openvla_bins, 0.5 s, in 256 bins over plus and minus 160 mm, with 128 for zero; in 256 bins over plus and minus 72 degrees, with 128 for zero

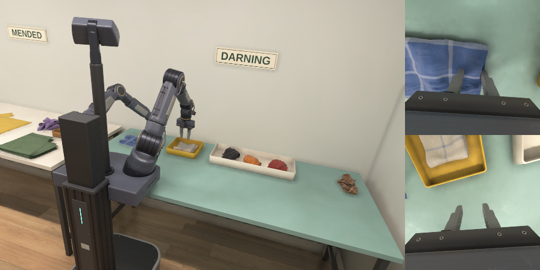R -115 13 1665, -8 91 40, 89 24 -38, 41. L -381 80 1885, -8 91 40, 90 24 -37, 36. Base. Camera 861, 8 -92 -40

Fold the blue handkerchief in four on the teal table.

128 128 128 128 128 128 94 127 130 130 128 128 128 76 128 128 128
